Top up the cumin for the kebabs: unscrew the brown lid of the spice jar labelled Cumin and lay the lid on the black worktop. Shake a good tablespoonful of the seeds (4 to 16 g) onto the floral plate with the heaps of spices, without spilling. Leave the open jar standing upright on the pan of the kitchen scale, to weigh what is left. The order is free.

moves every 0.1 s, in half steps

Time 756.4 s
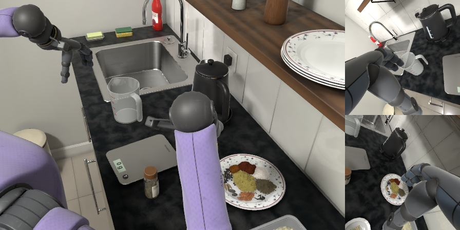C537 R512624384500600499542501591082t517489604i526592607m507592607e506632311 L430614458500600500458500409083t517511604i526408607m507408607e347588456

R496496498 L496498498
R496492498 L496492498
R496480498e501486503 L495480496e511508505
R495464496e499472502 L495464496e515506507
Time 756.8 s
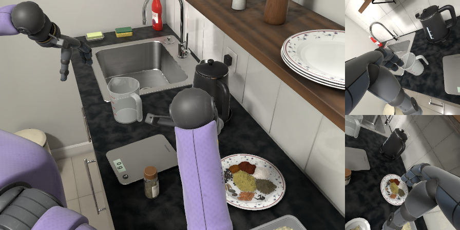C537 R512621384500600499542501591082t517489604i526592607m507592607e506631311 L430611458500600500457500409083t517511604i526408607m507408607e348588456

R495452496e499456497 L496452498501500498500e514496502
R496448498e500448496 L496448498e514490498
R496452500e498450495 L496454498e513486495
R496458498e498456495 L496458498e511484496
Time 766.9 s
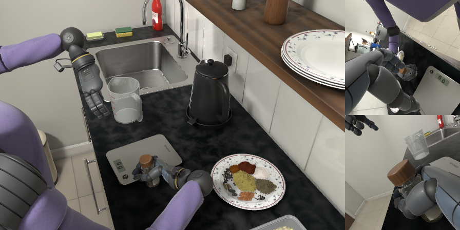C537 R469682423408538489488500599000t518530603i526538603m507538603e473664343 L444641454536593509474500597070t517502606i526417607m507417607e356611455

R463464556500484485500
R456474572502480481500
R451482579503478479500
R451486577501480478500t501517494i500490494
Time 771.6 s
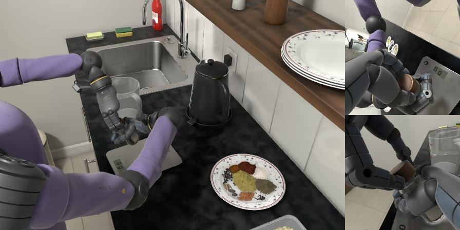C537 R451677455430562464459507591000t517530602i526538603m507538603e470649380 L454660455536593509473501596030t516489606i526443607m507443607e369612446

R496496498503502499500 L496496500492480498500i500522490
L496496500488470497500
R496496498502502501500 L496496500486462496500
R496496498502504501500 L496496500483454494500t508470492e451510535
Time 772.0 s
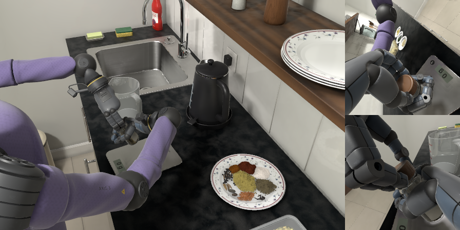C537 R451677455429562465460507591000t517530602i526538603m507538603e470650380 L454660456536593509452510587029t510489605i526444607m507444607e362615451

L497496501481448493500
R499498497504506500500 L497496503478442494500t512470492
Ri500492496m500494497 L497496503477440494500
R499498497503508499500 L497498503477438494500e458486525
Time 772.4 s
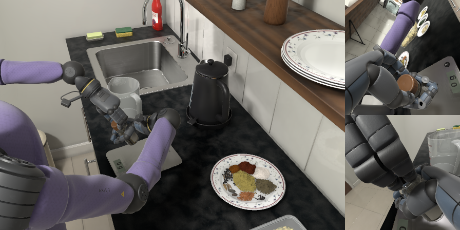C537 R450677455429562467462505592000t517530602i526538603m507538603e470651378 L455659456536593509422525558030t515489606i526443607m507444607e351616457

R501496498 L497498503482450496500
L495498502488466497500
R503494499503504499500 L496498500492474498500
R502496501 L495500502492478498500
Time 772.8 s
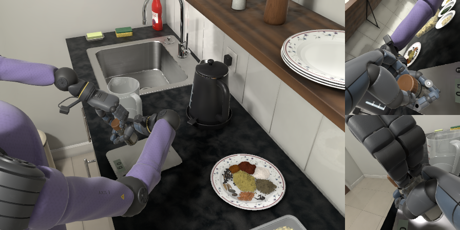C537 R450677455428562469464504593000t517530602i526538603m507538603e470652377 L455659456537592509412532535030t516489606i526444607m507444607e347611460

R503496499502504501500 L496500500491478500500
L494500499493478501500e510450502
R503494499501504498500 L494500499493478501500
R503494499501504498500 L494498499493478501500t507469492e504472500
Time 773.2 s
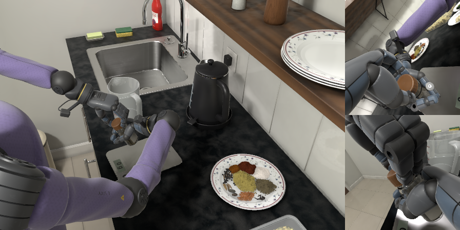C537 R450677455428562470465504594000t517530602i526538603m507538603e470652377 L455659457537592509408535519030t516489606i526444607m507444607e347603461

L493500497493478501500
R500496500501504498500 L493502497491474500500
R502496501501506498500 L492502498485464500500
L494498499481454498500
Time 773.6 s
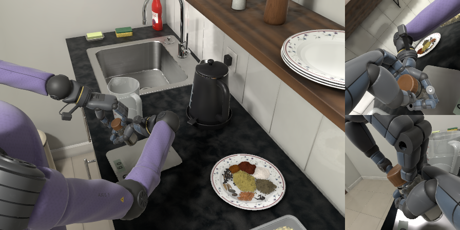C537 R450677455427562472467503594000t517530602i526538603m507538603e470653376 L454659457537593509407537495030t516490606i526444607m507444607e344612461

R503494499502504501500 L496498500481448498500e493566486
R504494502502506501500 L494500499478438496500
R504496502503508499500 L494500499471420496500e520566467
R504496502503508499500 L493498501464408492500
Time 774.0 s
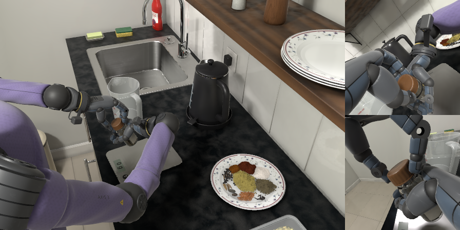C537 R450677455426562475470502595000t517530602i526538603m507538603e469654375 L454659458537593509425535444030t517490606i526444607m507444607e344627456

R504494502503508499500 L492498498462402491500e553546452
R502494501503508499500 L493498497466410493500e559520457
R502494501503506499500 L494498495473430496500e552492473
R502496501503504499500 L494498495481454498500e536480488
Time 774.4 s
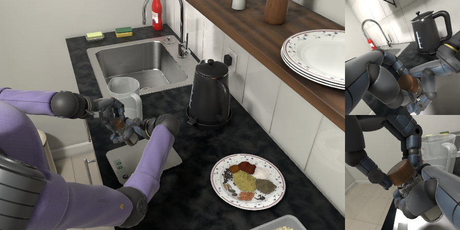C537 R450677456425562479474500597000t517530602i526538603m507538603e469656373 L453659458537593510472521406030t518490606i526444607m507444607e355632448

R499496502m500493496 L495498497491478500500e518486495
hold
hold
L496498494497500501500
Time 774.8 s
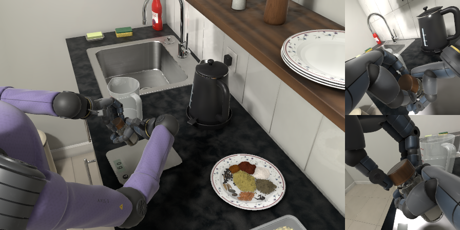C537 R450677456424562480474500597000t517530602i526538603m507538603e469656372 L453659458536593510478519405030t518490606i526444607m507444607e357631448

Rt501515495i500493497 Lt504478496i500515494m500509497
L498498495496494500500t501493500i500504499m500503500e507492499
Rt500513496i500495498m500494496 L497496497494488499500t500501500i500499500m500499500
Lt500503500i500496500m500496500e508486502
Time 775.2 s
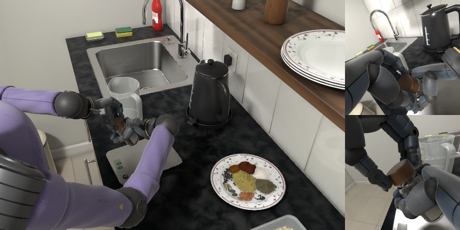C537 R450677456424562480475500597000t517530602i526538603m507538603e469656372 L453659458536593510483517403034t517492606i526442607m507442607e358630447

Rt500512497 Lt501504500i500493500m500493500
Ri500496499m500494497 L497498497500502500500t500509499i500483499m500484499e500484509
L497498497504510502500t500505499m500487499e496478514
R497496497500498500500m500495497 L497496497512528503500t499499500i500491500e483474523
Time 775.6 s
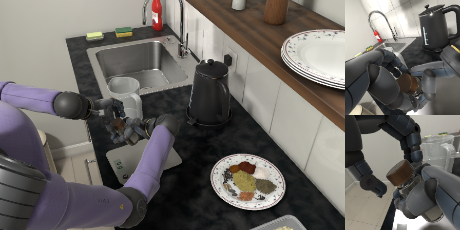C537 R450677456424563480474500597000t517529603i526538603m507538603e469656373 L453659458536593510477519405055t517498605i526428606m507428606e358626449

R497496497498496499500 L497496497518548504500t499495500i500498500m500498500
R496498498498496499500m500494496 L497498497525568507500e455476536
R496496498498494499500 L498498495531582510500t500497500
R497496497498494499500 L496496494533586509500t500498500e453460536
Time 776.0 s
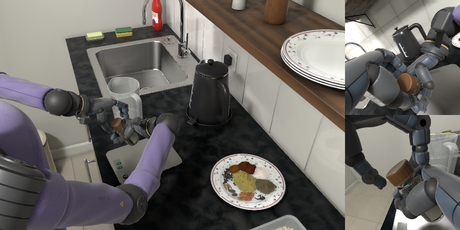C537 R450677456425562476471501596000t517529603i526538603m507538603e469655374 L453659457535593510432533435051t517493605i526427607m507427607e349620457

R499496497498494499500 L494498495532588508500
R499496497496494498500 L495498496532586508500e478434523
R497496497499494497500 L497496497530580507500
R499496497499496497500 L500496496525570507500
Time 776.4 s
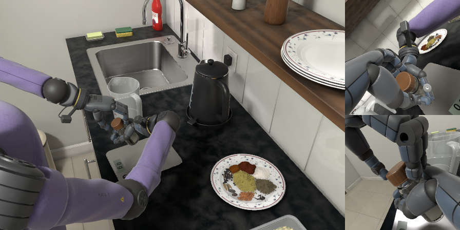C537 R450677455427562472467503594000t517529603i526538603m507538603e470653376 L453660457536593510407536495050t517493605i526427607m507427607e344606462

R499496497498496499500 L500496496522560506500
R499496497498496499500 L498494499521554503500
R497496497498496499500 L497492501522560504500e571416451
R497496497498496499500 L498494499528572506500e562464456
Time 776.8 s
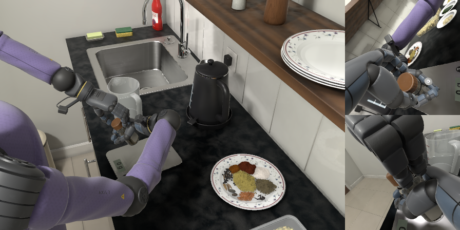C537 R451677455428562469464505593000t517529603i526538603m507538603e470652377 L454658457538592510412532536050t517493605i526427607m507427607e356585455

R497496497498494499500 L494500495530582512500e547510469
R499496497498494499500e502494510 L494500495533586511500e541544477
R499496497498494499500e500488513 L493500497531578510500e539556478
Re499486513 L495498497523560506500e534554478
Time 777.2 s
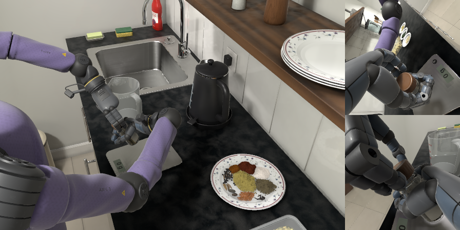C537 R451677455429562465460506591000t517529603i526538603m507538603e470650379 L453659457536593510453509588050t517493605i526427607m507427607e365590450

R496496498501498498500 L495498497514538504500
L495500497505516503500
L495498497502504501500
Rt501512497i500497500
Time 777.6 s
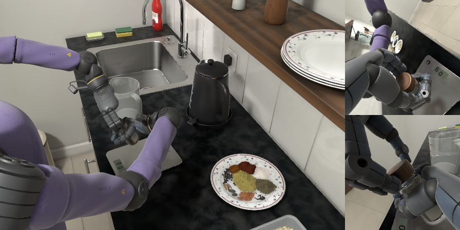C537 R451677455430562465460506591000t517529603i526538603m507538603e470650380 L453659457536593509464505593050t517493605i526427607m507427607e369594447

hold
L497496497502504501500t500494500i500505500m500505500
L499496497506512501500e513524491
L497496497506516501500i500505500m500505500
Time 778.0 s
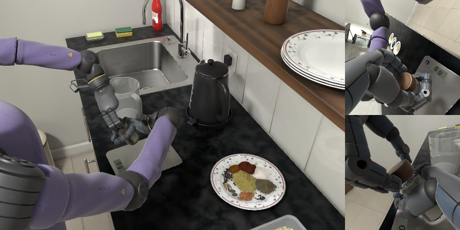C537 R451677455430562465460506591000t517529603i526538603m507538603e470650380 L453659457536593510469502595041t517488605i526431607m507431607e370596446

L495498497504514500500t500496500i500505500m500505500
L495496497504508502500t500496500i500505500m500505500
Li500505500m500505500
L496498498500500500500t500496500i500505500m500505500
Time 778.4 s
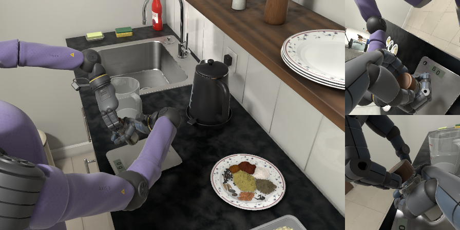C537 R451677455430562465460506591000t517529603i526538603m507538603e470650380 L453659457535593510474500597034t517485606i526435607m507435607e371598445

L496498498i500503499m500502499
L495498497496490498500t501488498i500508498m500504499e487506514
L495498497490472498500t502480496i500513496m500507498
R496496498502504501500 L495498497481450493500t502478495i500515495m500508498e442494548
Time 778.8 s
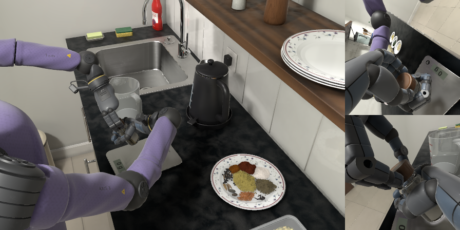C537 R451677455430562465460506591000t517529603i526538603m507538603e470650380 L453659457535593510461505592031t516483605i526437606m507437606e368597448

R496494498503506499500 L496494498473430492500t502478495i500517495m500510498
R496494498503506499500 L496494498469418490500t502478494
R498496499503506499500 L496496498467412491500
R498498499502506501500 L496498498465408490500
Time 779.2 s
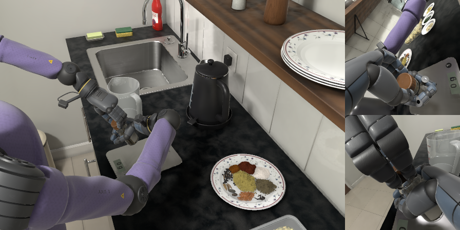C537 R450677455428562469464504593000t517529603i526538604m507538604e470651378 L453659456536593509417528548030t516484606i526437606m507437606e354592457

R500496500502508501500 L496498498465406490500
R500496500503508499500 L496496498465406490500
R501498498503508499500m500493495e501504498 L496496498465408490500e510484492
R501498498503506499500 L498498499466408493500e507520499
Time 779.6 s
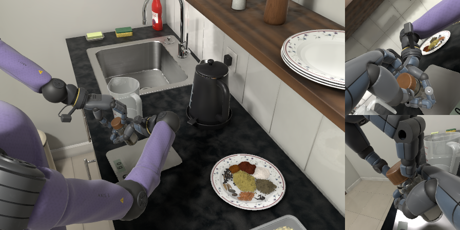C537 R450677455426562474468502595000t517529603i526538604m507538603e470653376 L453658456538592509411539476030t516483606i526437607m507437607e352587458

R500498500503508499500 L496498498465408495500e508550502
R498498499502508501500 L494500499465408495500
R498494499502506501500 L496498498466408493500e532556484
R498496499503506499500 L499498497468414492500e532580479
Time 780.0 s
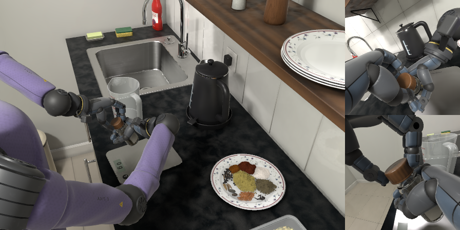C537 R450677456425562478473501596000t517529603i526538603m507538603e469655374 L453658456537593509451528417030t517483606i526437607m507437607e356598457

R500496500503504499500 L498498499474432495500e525580479
L496498500484454497500e517560482
R498496499500502500500 L494494499494478499500e507536490
L494490499
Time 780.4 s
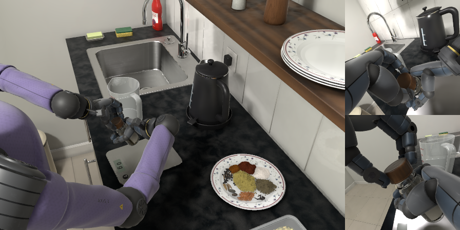C537 R450677456424562480474500597000t517529603i526538603m507538603e469656373 L453658456536593509478518404030t517483606i526437607m507437607e359611453

L494486499e496510500
L494488499e493512501
hold
hold
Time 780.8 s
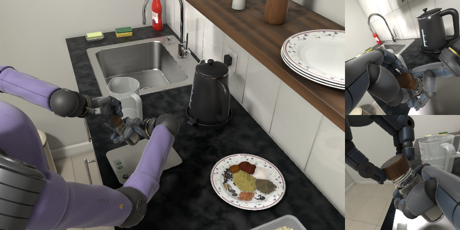C537 R450677456425563480475500597000t517529603i526538603m507538603e469656373 L452657456536593510477519404030t517483606i526437607m507437607e359613453

R496496498
hold
L496496498
L491482496e495508502
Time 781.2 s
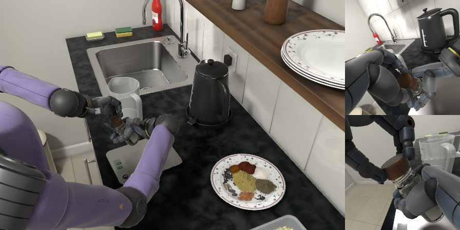C537 R450677456425562480475500597000t517529603i526538603m507538603e469656373 L452656456536593510477519404030t517483606i526437607m507437607e359613453

R499498497 L484468497e486510507
R509504500i500498500 L481478509500510504500e476502513
R524514500501502498500 L481498522501522512500
R539514496500504496500 L481524537501534518500
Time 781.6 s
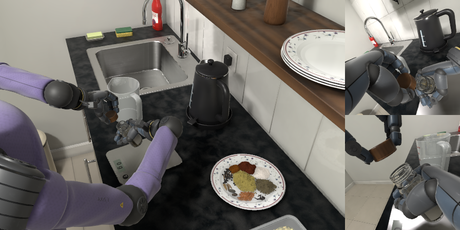C537 R454680456425563481475500597000t517529603i526538603m507538603e470655373 L448654459531595506466517408030t517483606i526437607m507437607e354613456

R554508488500506491500 L483544547501540522500
R569502479499508488500 L484558554502546525500
R579502472500512487500 L485568557503550528500
R588502468499514484500 L484578559503550528500
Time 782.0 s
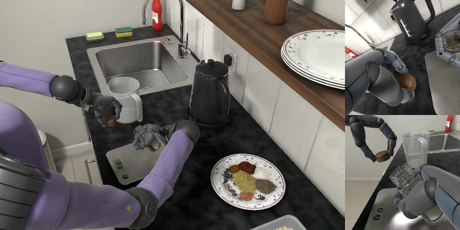C537 R470681452429569486483503598000t517529603i526539603m507538603e476653369 L445668472513599500434508426030t517483606i526437607m507437607e348614459

R596500465498514481500 L485582557504546526500
R600494465496516480500 L488582541502536519500e523522484
R598488464497520479500 L492580523501522512500
R598480464496522474500 L496570509502510505500
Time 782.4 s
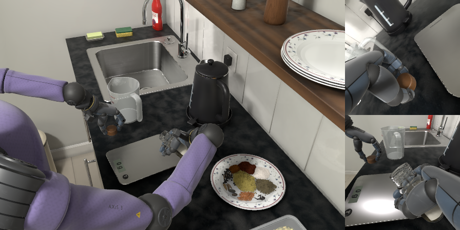C537 R493681444439579493497507600000t517529603i526539603m507538603e484650362 L443687480500600500418500442030t517483606i526437607m507437607e352619456

R597476461496524472500 L496562500
R593470461495526469500m500492494 L495546497
R593468461495526467500 L495530497
R592466463495528467500 L497514497
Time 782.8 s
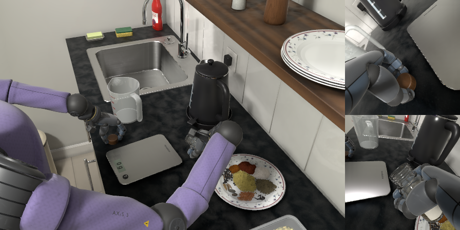C537 R515675436458591500518509598000t517529603i526538603m507538603e491645353 L443696480500600500418500443030t517483606i526437607m507437607e354625452

R593472461495528467500
R595480462495528469500
R596490465495526469500
R597500466496526470500
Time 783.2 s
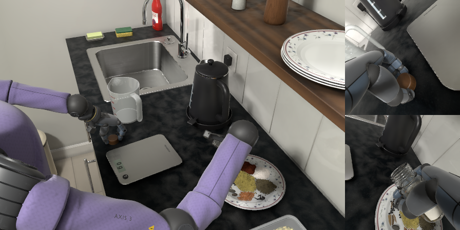C537 R537673429481598502539505592000t517529603i526538603m507538603e496641346 L443696480500600500418500443030t517484606i526438607m507438607e354626452

R597510466496524472500
R594520468496522474500
R591526469496522474500
R586528471496520476500
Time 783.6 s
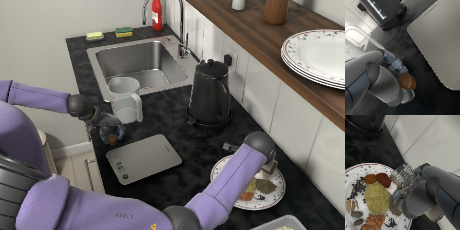C537 R559678421500600501555499584000t517529603i526538603m507538603e498638346 L443696480500600500418500443030t517484606i526438607m507438607e354626452

R578526474497518479500
R565524477498516481500
R555520481499514484500
R544514485498510486500
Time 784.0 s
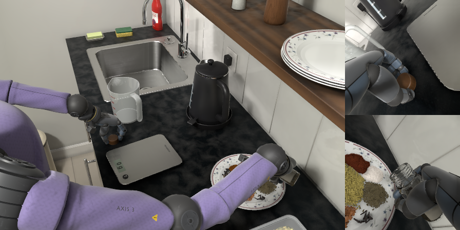C537 R573683417512599499563493577000t517529603i526538603m507538603e498636350 L443696480500600500418500443030t517484606i526438607m507438607e354626452

R532510488498508490500
R517504492
R502498496499502497500
hold
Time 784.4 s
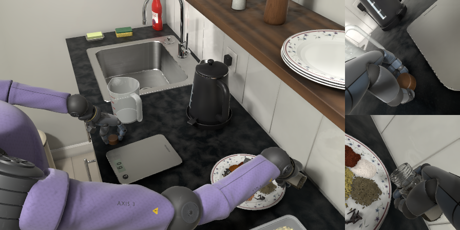C537 R578685416516599497565491575000t517529603i526538603m507538603e498634354 L443696480500600500418500443030t517484606i526438607m507438607e354626452

hold
hold
hold
hold
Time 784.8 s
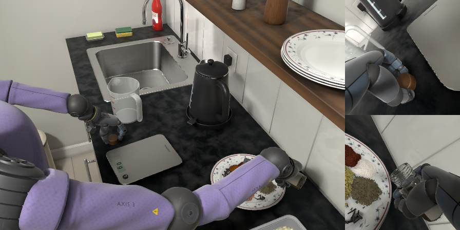C537 R578685416516599497565491575000t517529603i526538603m507538603e498634354 L443696480500600500418500443030t517483606i526438607m507438607e354626452

R496492498
hold
hold
hold
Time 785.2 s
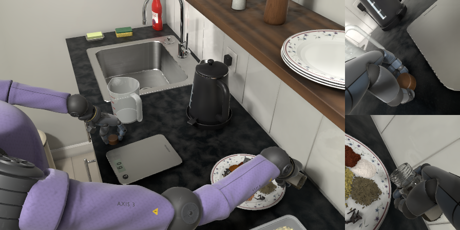C537 R578685416516599497565491575000t517529603i526538603m507538603e499634354 L443696480500600500418500443030t517483606i526438607m507438607e354626452

hold
hold
R496496500497500497500 L495498497t500486497i500509497m500505498
R496494500493500490500 L496496498t500498500i500502500m500501500
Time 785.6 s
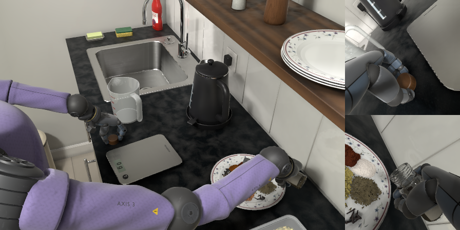C537 R578685416518598496565491575000t517529603i526538603m507538603e498634354 L443696480500600500418500443031t517484606i526437607m507437607e354626452

R494494499491498487500 L496496498t500502500i500498500m500498500
R495494497487498485500 Lt500504500i500496500m500496500
R495496496486500483500 Lt500507500i500492500m500492500
R496494498485500480500t500513496i500499501m500491494 L495494497t500513499i500486499m500486499
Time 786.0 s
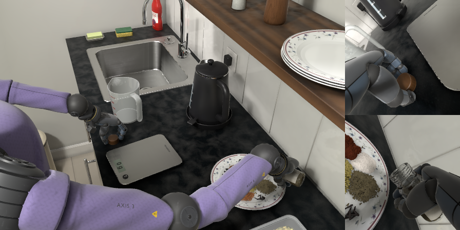C537 R578685415530594487563491577000t517529603i526538603m507538603e498636352 L443696480500600500418500443042t517489606i526432607m507432607e354625452

R496492498481500478500 L496478498t500509500i500490500m500490500
R494492499481500480500t502515495i500490495m500496499 L496458498t500505500
R494492499482500481500 L496442498i500499500m500499500e492464518
R494490499484500482500 L494430499
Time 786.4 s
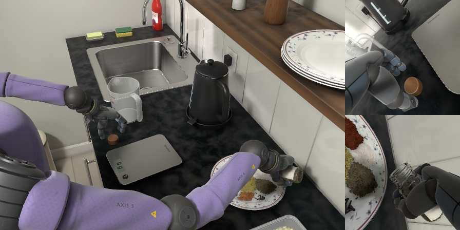C537 R578684415544586474562492578000t517530603i526538604m507538604e497638352 L443687480500600500418500443057t517496606i526424607m507424607e352621455

R494490499486500483500 L486416498
R493490501488500483500 L471410496
R494490499487500485500 L449416496
R494490499488500488500 L433428498e432454533
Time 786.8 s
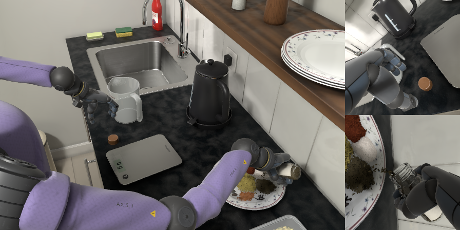C537 R578683415553578466561492579000t517530603i526538604m507538604e496639352 L435669480500600500418500443057t517496606i526424606m507424606e343611462

R496492500490500489500 L431444497
R496492500493500490500 L436456495
R493496501496500494500 L447466495
R493500501 L460474497
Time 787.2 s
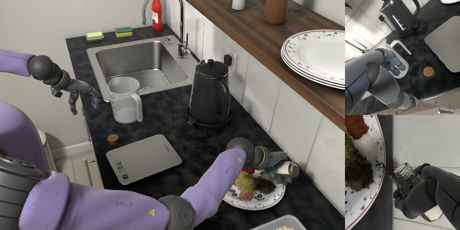C537 R577682416558573463560492579000t517530603i526538604m507538604e495640353 L423660479500600500418500443057t517496606i526424606m507424606e329604466

R500494496 L477484498
R504488491
R499492497 L496498498
R489502504
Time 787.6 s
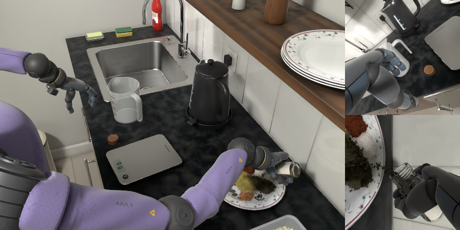C537 R578682416558573463560492579000t517530603i526538604m507538604e496640353 L421659479500600500418500443057t517496606i526424606m507424606e326603467

R493496501
R503490493
R500492496
R490500502
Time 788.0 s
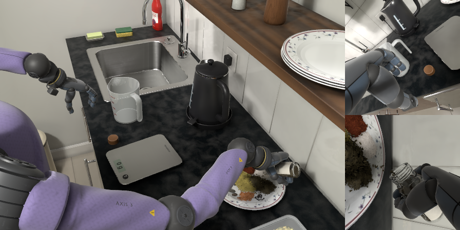C537 R578682415558573463560492579000t517530603i526538604m507538604e496640353 L421659479500600500418500443057t517496606i526424606m507424606e326603467

R493498501
R503490495
R503490495
R496496500
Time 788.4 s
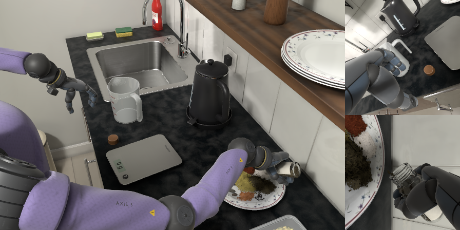C537 R578682415558573463560492579000t517530603i526538604m507538604e496640353 L421659479500600500418500443057t517496606i526424606m507424606e326603467

R493500501505500504500
R496498500508500510500
R497500497511500514500
R499500497516500518500
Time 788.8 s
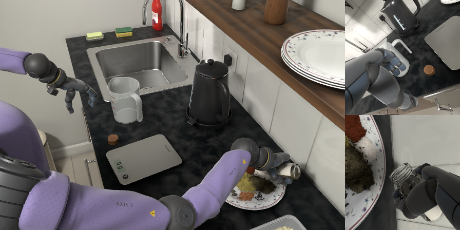C537 R578683415551580468561492579000t517530603i526538604m507538604e496639353 L421659479500600500418500443057t517496606i526424606m507424606e326603467

R500502496519500522500
R499502497522500523500e509484500
R496502498525500527500
R496498498526498530500
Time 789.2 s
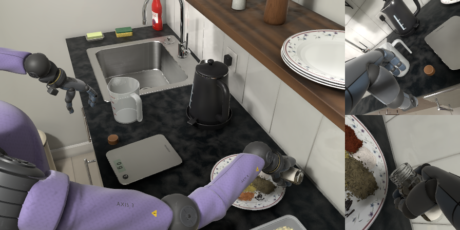C537 R578685416534592483563491577000t517530603i526538604m507538604e497637351 L421659479500600500418500443057t517496606i526424606m507424606e326603467

R496498498524498529500
R496496500521500525500
R493496501520500523500
R493496501518500519500
